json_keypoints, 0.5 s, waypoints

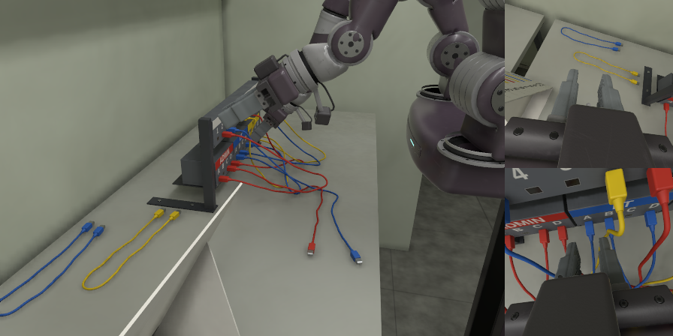R 550 -199 153, 64 0 -77, 1 -100 0, 27. L 475 272 360, 83 13 -54, 14 -99 -1, 28. Base. Camera 265 902 563, 24 -88 -41, -97 -26 -1
{"right": {"points": [473.1, -199.2, 244.7, 550.1, -175.6, 152.7, 550.5, -222.3, 152.9]}, "left": {"points": [374.9, 256.6, 424.7, 478.4, 248.0, 360.0, 471.5, 295.8, 360.6]}, "base": [0.0, 0.0, 0.000]}

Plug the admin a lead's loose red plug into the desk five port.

{"right": {"points": [450.3, -199.7, 284.4, 520.4, -175.7, 187.2, 520.7, -222.3, 187.1]}, "left": {"points": [375.2, 256.7, 424.4, 478.8, 248.1, 359.8, 471.9, 295.8, 360.3]}, "base": [0.2, 0.0, 0.000]}
